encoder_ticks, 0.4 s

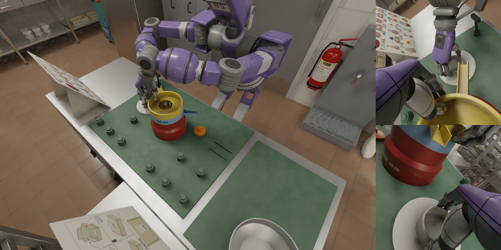R joints 115 75 -92 118 78 -47 11, 489 -238 903, 1 1 -100, 82 57 1, 67, tips 15 6 125, 24 88 126, 6 89 125, -10 40 63. L joints 129 0 -82 59 101 -82 -24, 540 -114 1033, -1 29 -96, -10 95 28, 11, tips 15 -33 124, 24 -58 125, 7 -59 125, -10 -43 57. Torso joints 377. Base. Camera 892 434 1585, -46 -44 -77, -66 75 -4
3352,2904,1005,3395,2941,1508,2178,67,15,6,125,24,88,126,6,89,125,-10,40,63,3517,2045,1114,2723,3198,1113,1777,11,15,-33,124,24,-58,125,7,-59,125,-10,-43,57,377,0,0,2048

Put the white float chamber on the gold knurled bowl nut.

3385,2910,1035,3398,2986,1458,2165,52,16,26,124,23,77,126,6,78,124,-10,42,58,3560,2056,1126,2723,3221,1090,1812,26,15,-27,124,24,-67,125,7,-67,125,-10,-41,66,377,0,0,2048
